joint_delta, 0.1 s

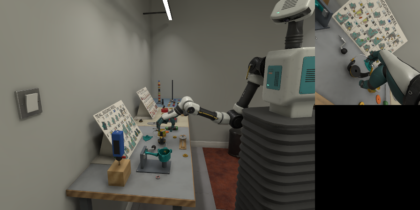R joints 12 10 101 -4 -66 4, 533 -328 898, 17 -19 -97, 98 -8 19, 62, tips 15 8 124, 24 85 125, 6 86 125, -10 40 66, -21 39 60. Torso joints 390. Base. Camera 709 772 1300, -11 -97 -21, -99 12 -2

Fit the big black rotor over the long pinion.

R502497488501508498500t500500500i500499500m500500500r500499499l501500499 B500500500
